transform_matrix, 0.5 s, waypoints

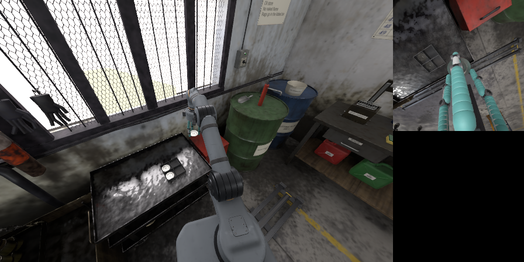R 718 -4 933, 1 0 -100, 53 -85 1, 64. Base. Head -14 42. Camera 20 149 1590, 72 -18 -67, -24 -97 0
matrix: 0.847 0.531 0.010 0.718 0.531 -0.847 0.000 -0.004 0.008 0.005 -1.000 0.933; gripper: 0.064
base: 0.000 0.000 0.000
head: -0.244 0.735

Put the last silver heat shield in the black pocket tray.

matrix: 0.847 0.531 0.009 0.718 0.531 -0.847 0.004 -0.004 0.010 0.002 -1.000 0.933; gripper: 0.056
base: -0.008 0.020 0.055
